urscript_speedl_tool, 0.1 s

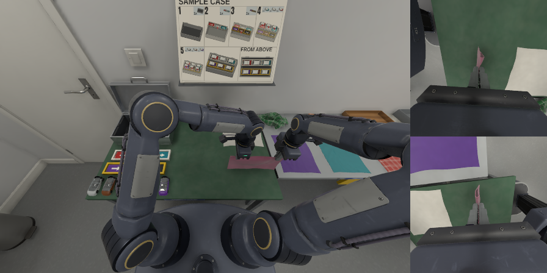R 336 560 312, -1 100 0, -3 0 -100, 2. L 153 562 319, 0 100 0, 3 0 100, 2. Base. Head 0 52. Camera 706, 0 79 61, 100 0 0

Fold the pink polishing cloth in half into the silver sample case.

speedl(in_tool([-0.051, -0.020, -0.131, 0.05, 0.01, -0.03]), a=5) # right
rq_move(255) # right
speedl(in_tool([0.047, 0.011, -0.132, -0.07, 0.00, -0.05]), a=5) # left
rq_move(255) # left
set_base([0.000, 0.000, 0.00])
set_head([0.00, 0.00])
